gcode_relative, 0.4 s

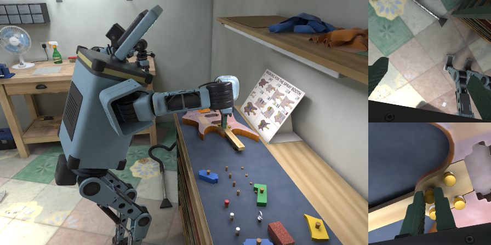R 538 -218 77, 0 0 -100, 43 90 0, 14. L 374 415 191, 1 0 -100, -2 -100 0, 110. Base. Camera -233 -1136 711, 45 77 -46, 86 -51 -2

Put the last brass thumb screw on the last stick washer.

T1 G91 G1 X0.4 Y1.0 Z-2.1 A0.2 B-0.5 C-47.2 S0.0
